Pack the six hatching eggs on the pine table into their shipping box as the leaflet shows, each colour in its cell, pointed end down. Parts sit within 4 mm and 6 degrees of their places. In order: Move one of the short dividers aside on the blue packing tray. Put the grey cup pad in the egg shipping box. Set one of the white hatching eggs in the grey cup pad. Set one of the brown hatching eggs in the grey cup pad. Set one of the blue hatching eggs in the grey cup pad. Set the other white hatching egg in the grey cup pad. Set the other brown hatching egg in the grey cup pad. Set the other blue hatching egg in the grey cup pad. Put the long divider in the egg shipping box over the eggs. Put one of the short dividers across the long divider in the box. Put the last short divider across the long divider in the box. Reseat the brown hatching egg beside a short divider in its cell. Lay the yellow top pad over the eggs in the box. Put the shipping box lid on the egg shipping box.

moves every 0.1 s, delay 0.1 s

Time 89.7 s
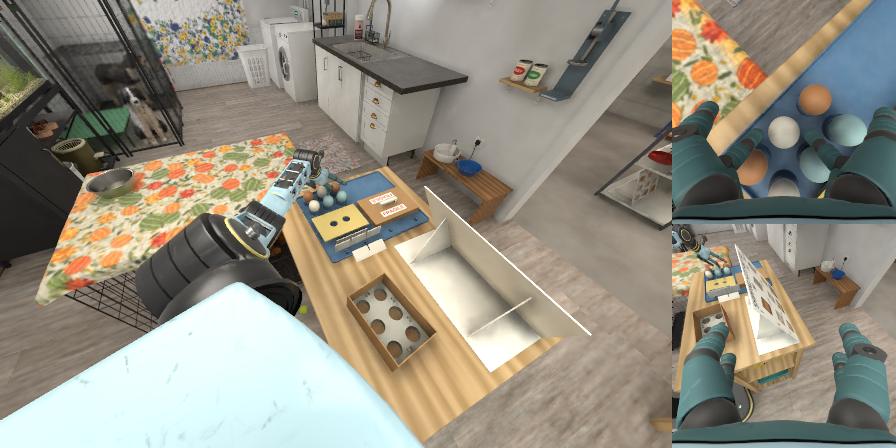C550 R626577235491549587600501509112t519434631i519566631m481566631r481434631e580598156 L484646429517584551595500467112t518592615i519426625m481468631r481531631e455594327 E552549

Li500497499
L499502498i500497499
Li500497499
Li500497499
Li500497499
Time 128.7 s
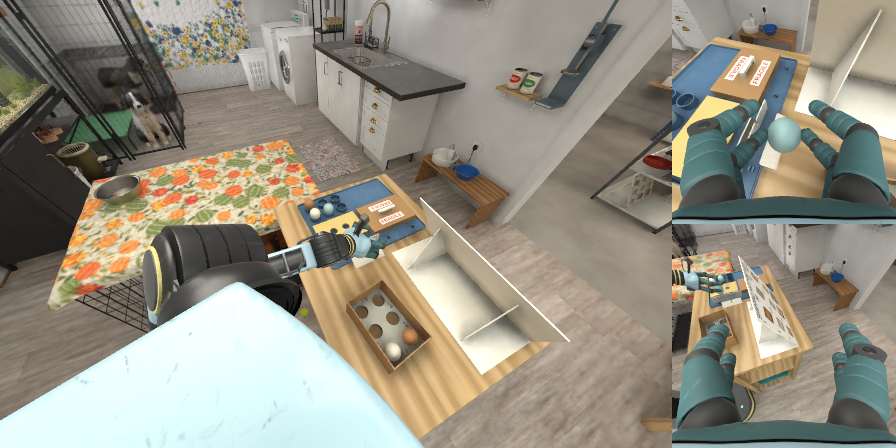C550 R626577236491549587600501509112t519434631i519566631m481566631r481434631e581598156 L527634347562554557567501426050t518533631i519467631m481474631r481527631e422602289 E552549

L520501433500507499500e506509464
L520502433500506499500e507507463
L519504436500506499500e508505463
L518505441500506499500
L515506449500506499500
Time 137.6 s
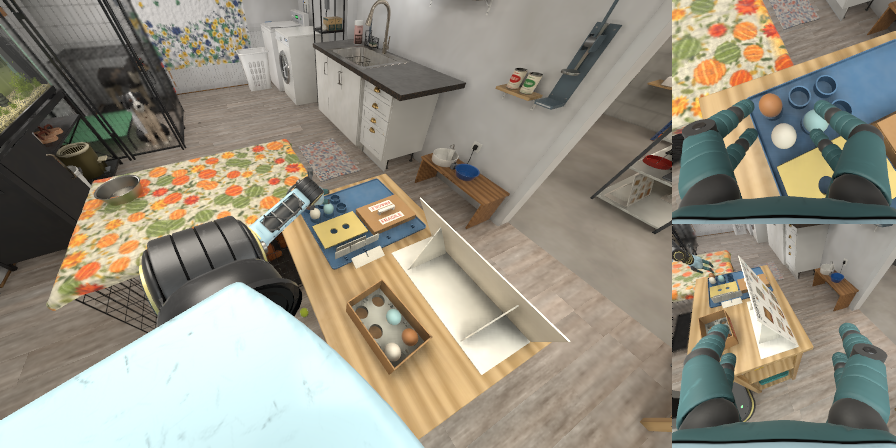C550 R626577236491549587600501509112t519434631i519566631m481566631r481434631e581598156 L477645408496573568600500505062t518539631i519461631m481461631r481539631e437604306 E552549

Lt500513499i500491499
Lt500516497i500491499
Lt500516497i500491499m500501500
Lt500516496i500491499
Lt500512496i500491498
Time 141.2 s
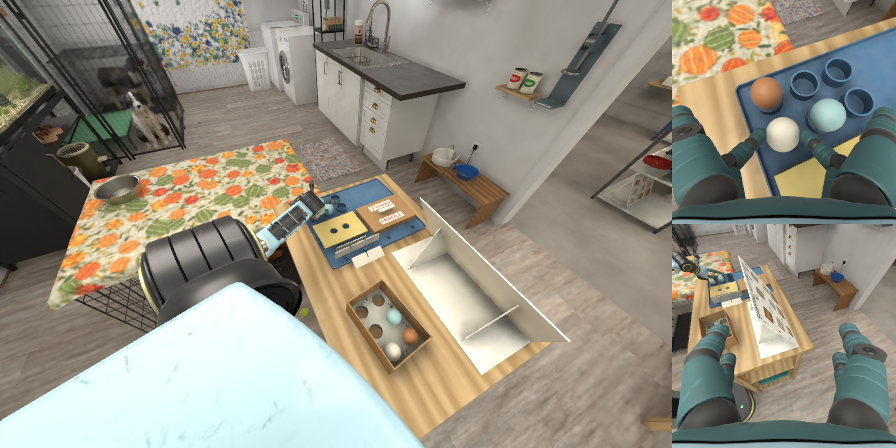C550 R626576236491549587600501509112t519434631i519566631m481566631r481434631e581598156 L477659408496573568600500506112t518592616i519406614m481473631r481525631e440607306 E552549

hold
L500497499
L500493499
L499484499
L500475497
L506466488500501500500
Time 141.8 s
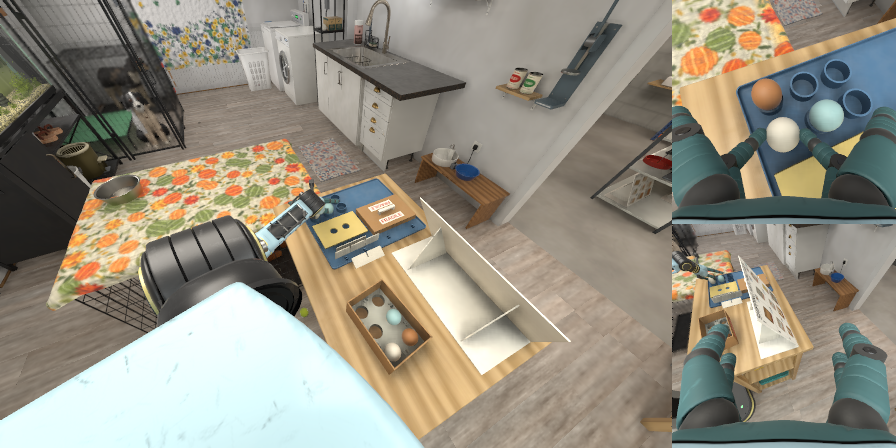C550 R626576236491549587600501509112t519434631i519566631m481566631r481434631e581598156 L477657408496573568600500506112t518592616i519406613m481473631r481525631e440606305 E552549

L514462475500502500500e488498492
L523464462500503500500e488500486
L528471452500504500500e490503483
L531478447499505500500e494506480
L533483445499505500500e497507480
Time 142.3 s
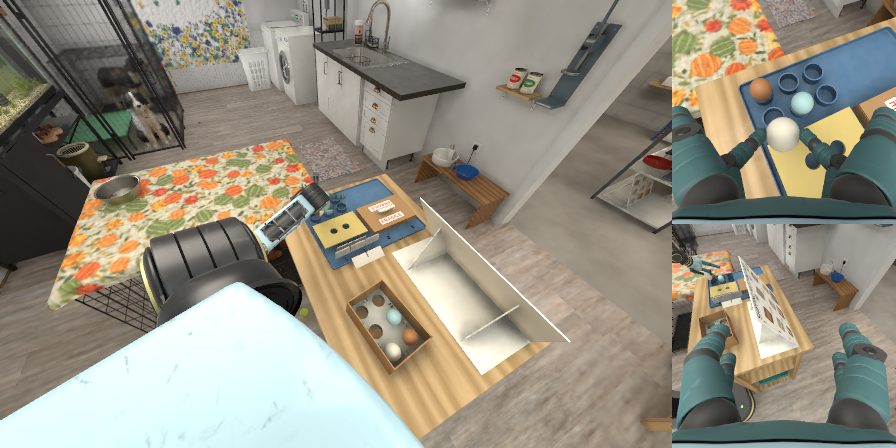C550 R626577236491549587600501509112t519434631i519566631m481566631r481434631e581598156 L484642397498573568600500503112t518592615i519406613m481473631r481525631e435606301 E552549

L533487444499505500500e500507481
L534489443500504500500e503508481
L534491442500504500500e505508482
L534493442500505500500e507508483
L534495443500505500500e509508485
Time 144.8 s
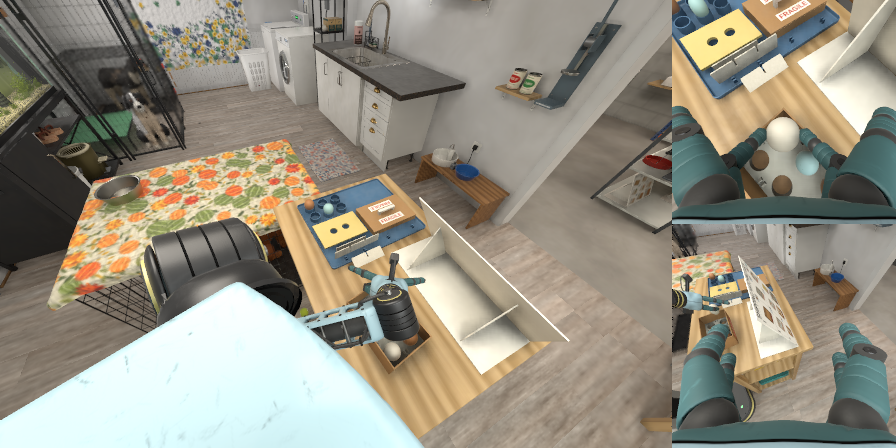C550 R626577236491549587600501509112t519434631i519566631m481566631r481434631e580598156 L532640318513573567598500480112t518592615i519406613m481473631r481525631e450617272 E552549

L499530500e494499501
L499532499e496499493
L498531499e498499486
L498526499e499499484
L498520500e500499486
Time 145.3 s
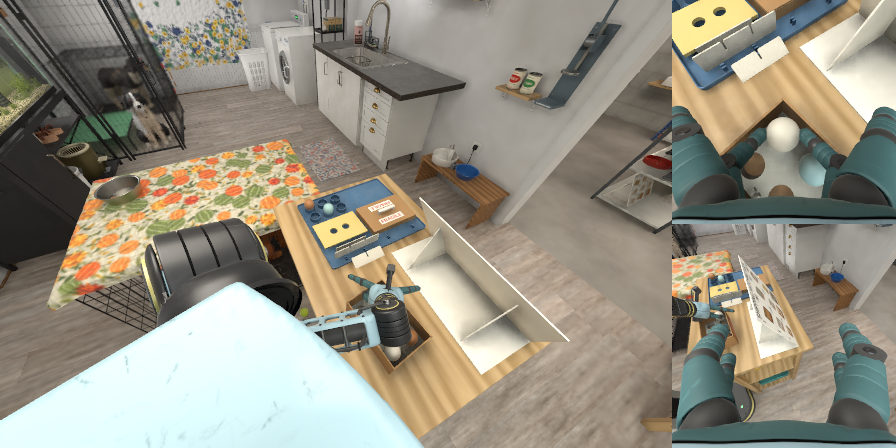C550 R626577236491549587600501509112t519434631i519566631m481566631r481434631e580598156 L532653318513573567598500480112t518592615i519406613m481473631r481525631e449617269 E552549

L499515499e501499488
L498512500e502499489
L499507500e501499493
Le500499496
hold
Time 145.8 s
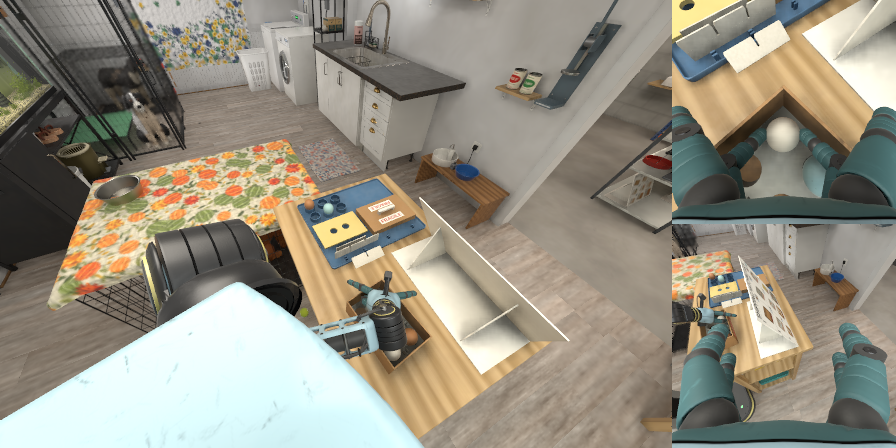C550 R626577236491549587600501509112t519434631i519566631m481566631r481434631e580598156 L532659318513573567598500480112t518592615i519406613m481473631r481525631e450617265 E552549

hold
Lm500494500r500504500
Lm500493500r500506500
Lm500493500r500506500
Lm500496500r500503500
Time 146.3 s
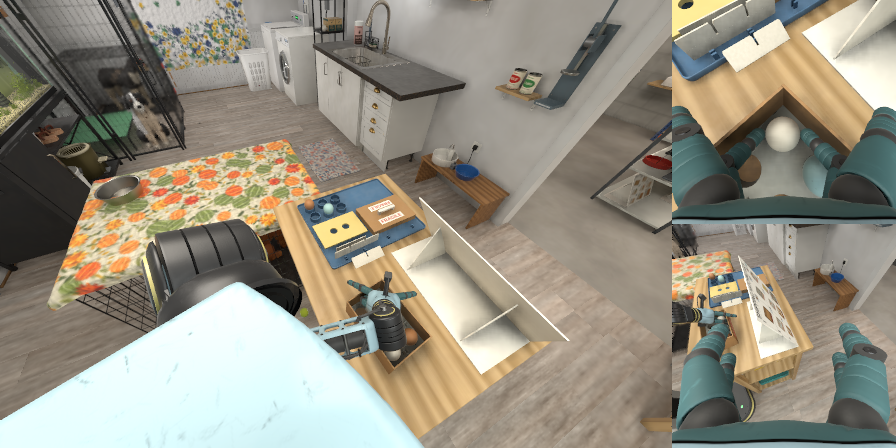C550 R626577236491549587600501509112t519434631i519566631m481566631r481434631e580598156 L532659318513573566598500480112t518592615i519406613m481469631r481528631e450617265 E552549

Lm500500499r500499500
Lm500502500
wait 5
L498500501
hold
hold
hold
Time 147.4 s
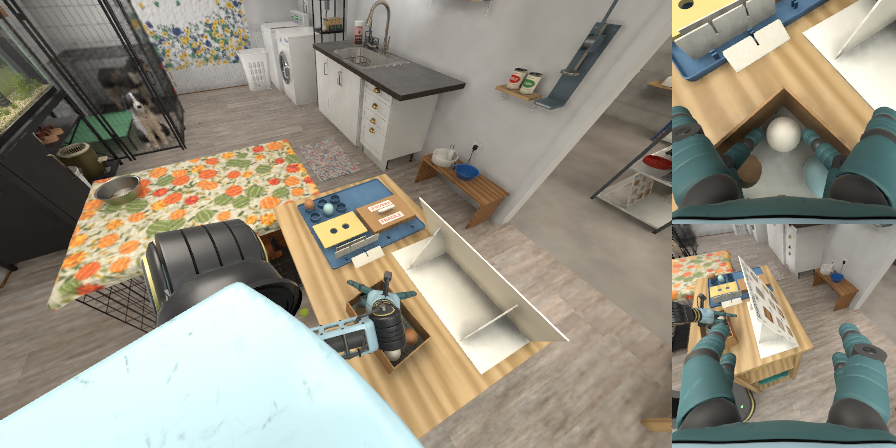C550 R626577236491549587600501509112t519434631i519566631m481566631r481434631e580598156 L532659318513573567598500480112t518592615i519406613m481468631r481529631e450617265 E552549

L498491498t500484510i500521514m500503500
L497481496t500462516i500540518
L495471500
L491466509t500478505
L483468526498499500500t500486501i500515502e494500510
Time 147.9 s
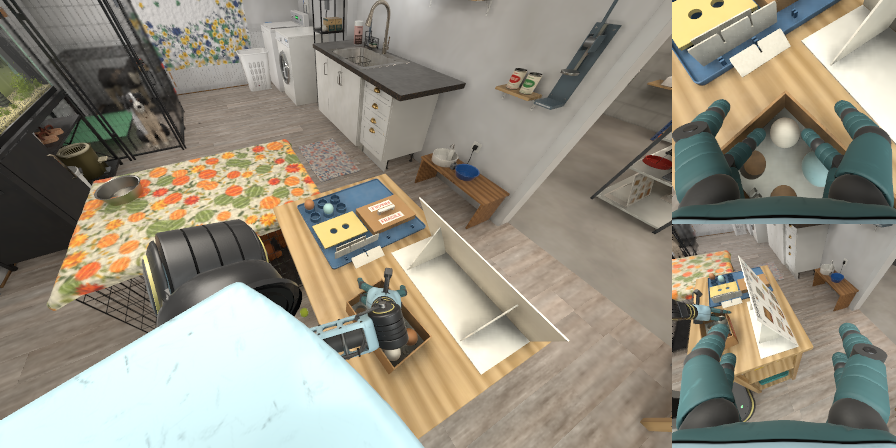C550 R626577236491549587600501509112t519434631i519566631m481566631r481434631e580598156 L531651318514574566598500480097t518555631i519442631m481471631r481529631e449616264 E552549

L475473541497499501500t500488500i500513500e491501517
L470480551496498501500t500489500i500512500e490500522
L467485555495498501500t500489500i500511500e491500523
L466489556495498500500t500488500i500512500e492499525
L466492556495498500500t500488500i500512500e493499526
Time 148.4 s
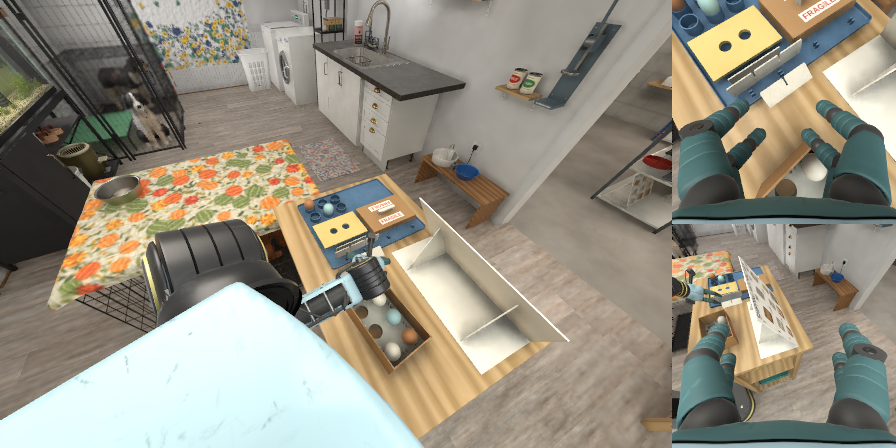C550 R626577236491549587600501509112t519434631i519566631m481566631r481434631e581598156 L520643336511578562598500482066t518539631i519458631m481471631r481529631e446616270 E552549

L466494557495498501500t500495500i500512500e495498527
L466495557495498501500t500495500i500505500e497497529
L466497557496498501500i500505500e497496530
L466498557496498501500t500495499i500505499m500506499r500494499e498495531
L466499557496498501500t500499500i500502500m500500499r500500499e500494532
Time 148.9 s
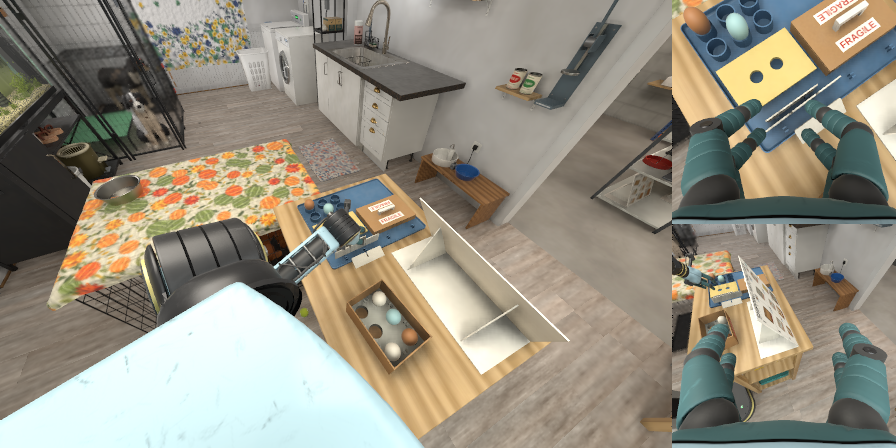C550 R626577236491549587600501509112t519434631i519566631m481566631r481434631e581598156 L504641364509583555599500485042t518528631i519471631m481472631r481528631e443615285 E552549

L466500557495498500500m500499500r500501500e501493534
L467501557495498500500e502491535
L467502556495498501500e503489536
L467503556496497501500e504487537
L466504556496497501500
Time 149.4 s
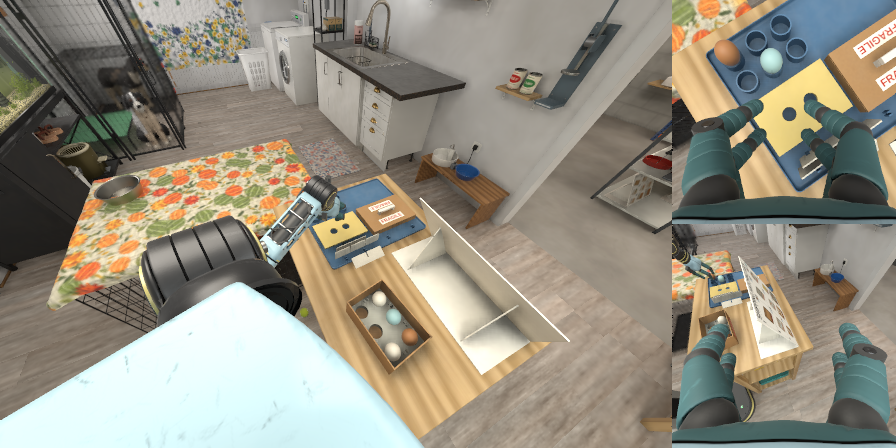C550 R626577236491549587600501509112t519434631i519566631m481566631r481434631e581598156 L490642389507587548599499488041t518528631i519471631m481472631r481528631e444610301 E552549

L466504556496498501500
L467505556496498501500
L469506553496498501500
L471507549496498502500
L475507541497498502500
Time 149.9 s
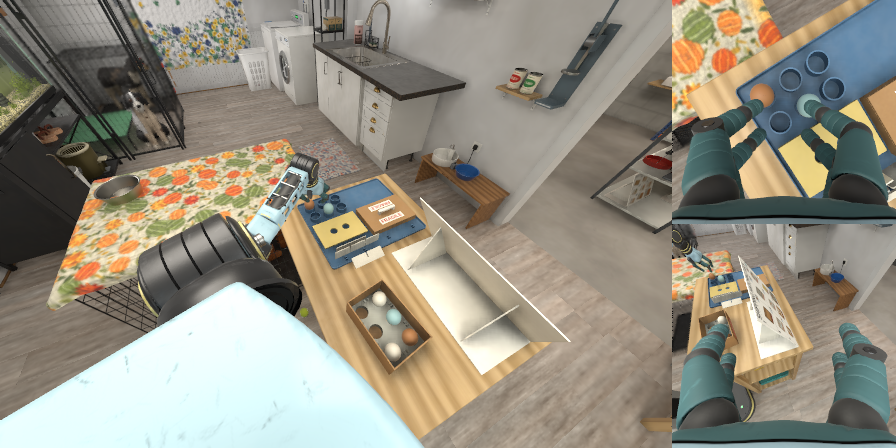C550 R626576236491549587600501509112t519434631i519566631m481566631r481434631e581598156 L476644413505591542600499491041t518528631i519471631m481471631r481528631e449601318 E552549

L479506533498499502500
L485505523499499501500
L490504515
L495502507500500501500
hold
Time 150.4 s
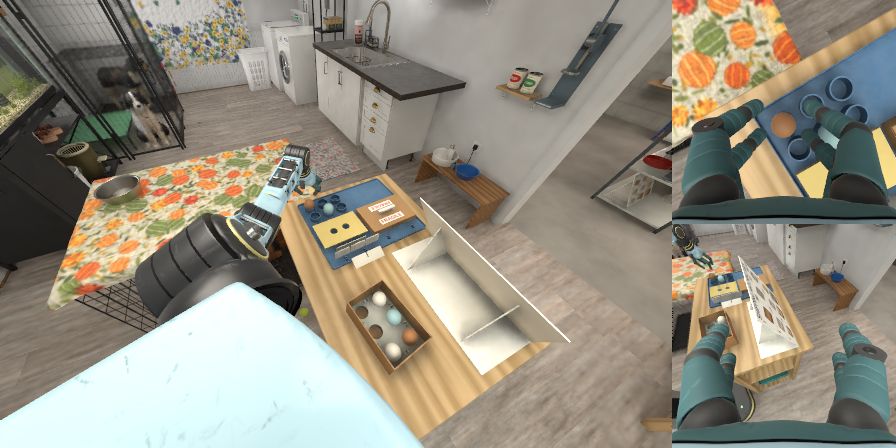C550 R626576235491549587600501509112t519434631i519566631m481566631r481434631e581598155 L470647424503592539600500492042t518528631i519471631m481471631r481528631e454594327 E552549

hold
hold
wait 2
L499499498
L500499497
hold
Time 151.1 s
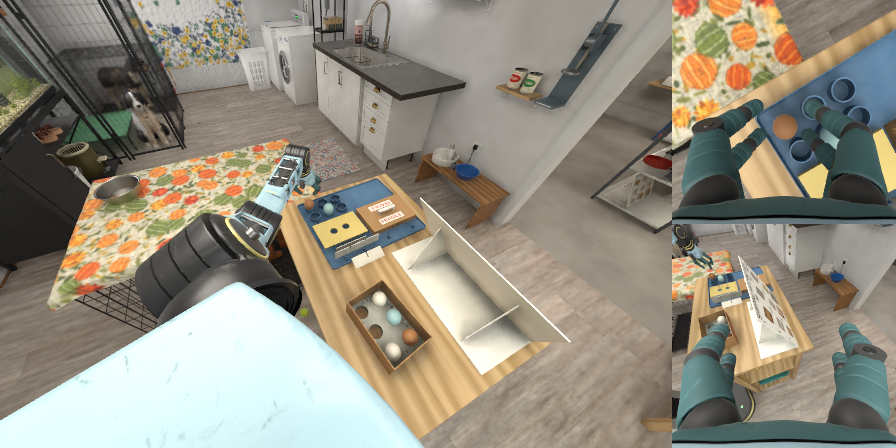C550 R626576235491549587600501509112t519434631i519566631m481566631r481434631e581598156 L470646424503592539600500492042t518528631i519471631m481471631r481528631e454593327 E552549

hold
hold
L500507499t500505500i500496500m500495500r500505500
L500515498
L500522498
L500524498
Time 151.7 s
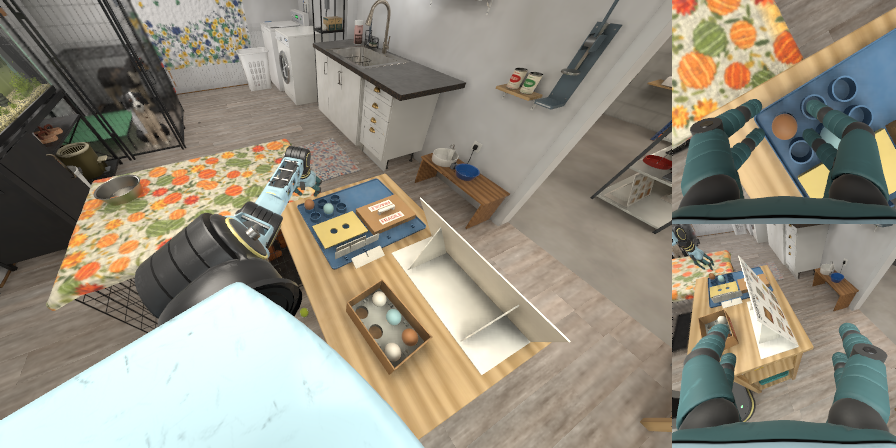C550 R626576235491549587600501509112t519434631i519566631m481566631r481434631e581598156 L470649424503592539600500492047t518532631i519469631m481469631r481531631e454594327 E552549

L500523498500499500500
L500519498
L499514499
L500510499
hold
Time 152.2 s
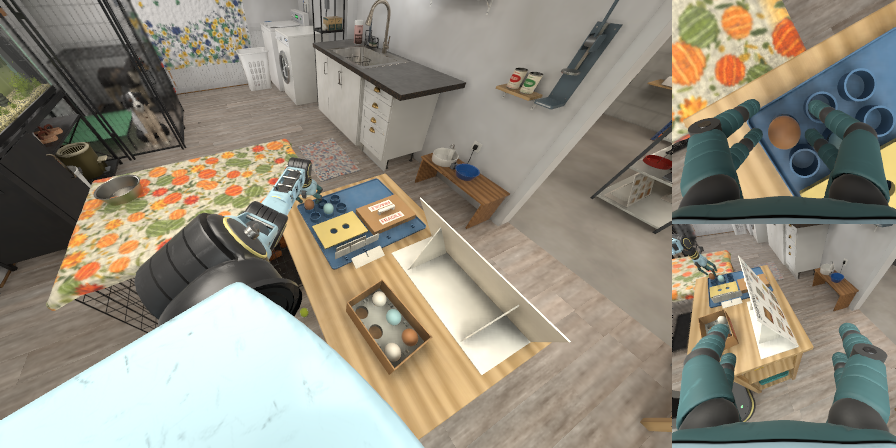C550 R626576235491549587600501509112t519434631i519566631m481566631r481434631e581598156 L470658423502592539600500493050t518533631i519467631m481467631r481533631e457594327 E552549

hold
hold
hold
L499499499m500507500r500493500
hold
Lr500493500
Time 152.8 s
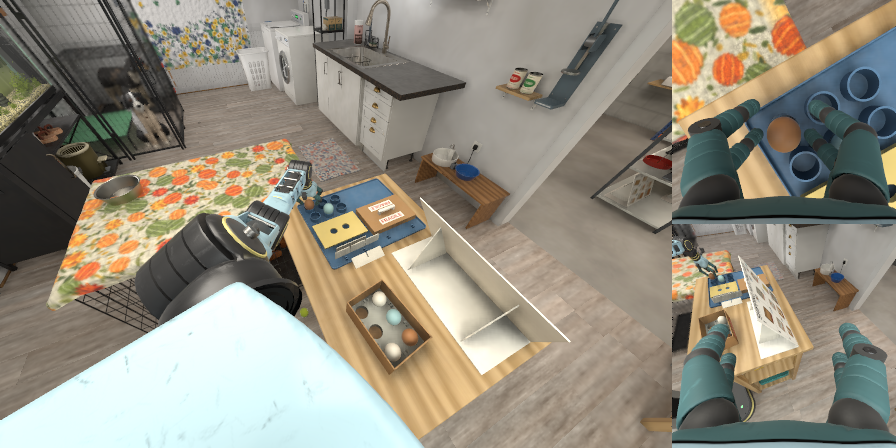C550 R626576235491549587600501509112t519434631i519566631m481566631r481434631e581598156 L470660423502592539600500493050t518533631i519467631m481471631r481529631e458594327 E552549

Lm500505500r500495500
Lm500506500r500495500
Lm500507500r500493499
Lm500508499r500492499
Lm500509498r500491498
hold
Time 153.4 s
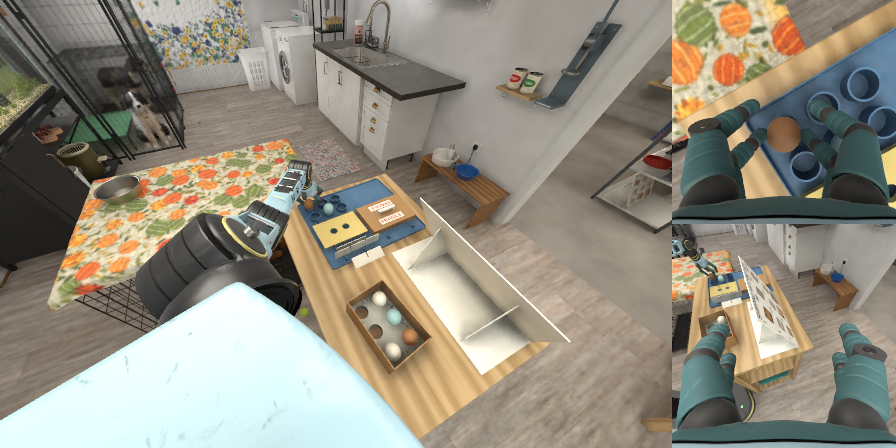C550 R626576235491549587600501509112t519434631i519566631m481566631r481434631e581598156 L470660424502592539600500493050t518533631i519467631m481474632r481526632e458594327 E552549

hold
L500497499
L500494499
L499486499
L500477498500501500500
L504464493500503500500e485502495
L509456486499505500500e481504492
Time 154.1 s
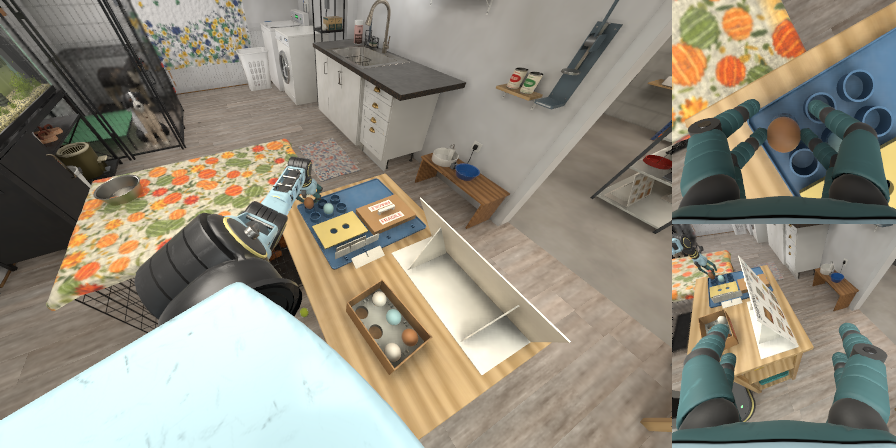C550 R626576235491549587600501509112t519434631i519566631m481566631r481434631e581598155 L470656423502592539600501493050t518533631i519467631m481474632r481526632e456594327 E552549

L518458471499508500500
L526467456498511500500
L530477445498512500500
L531484441498512501500
L531489439497512501500
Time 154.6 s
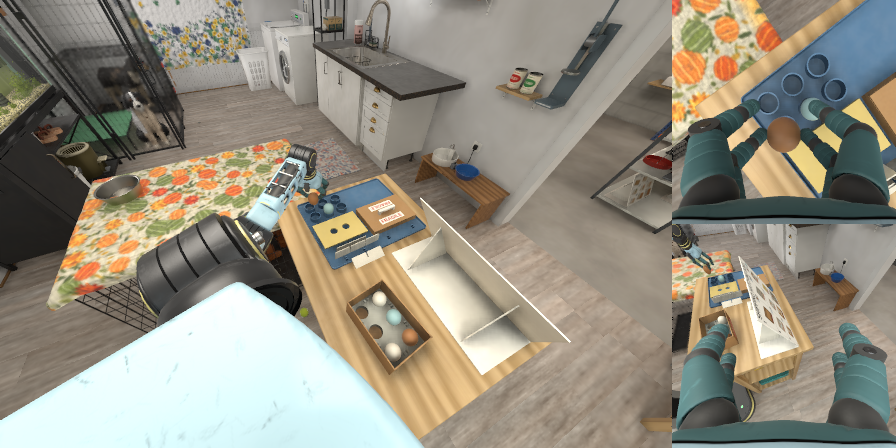C550 R626576236491549587600501509112t519434631i519566631m481566631r481434631e581598156 L480640408507592538598501479050t518533631i519467631m481474632r481526632e446602316 E552549

L531492439497513500500
L530494439498513500500e489513473
L530495439498512499500e490511474
L530496438498512499500
L530497437498512499500
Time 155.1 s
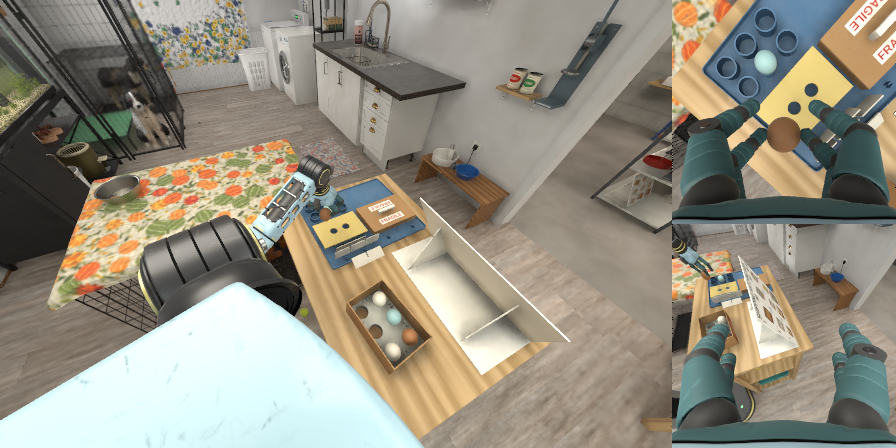C550 R626577236491549587600501509112t519434631i519566631m481566631r481434631e581598156 L493636382513593534592501461050t518533631i519467631m481474632r481526632e441608303 E552549

L529498437498513500500
L528498437499513500500
L528499438499513499500e494505479
L528500437499513499500e494504481
L528500437499512499500e495503483
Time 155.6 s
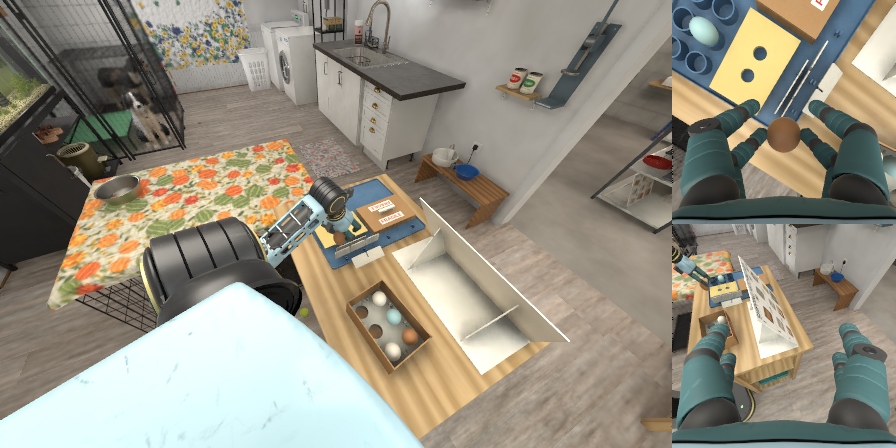C550 R626577236491549587600501509112t519434631i519566631m481566631r481434631e581598156 L506636355519593531583501445050t518533631i519467631m481474632r481526632e438611293 E552549

L527501437499512499500
L527501437499512499500
L526502436500513498500
L526503436500513498500
L524504436500513498500e502503488
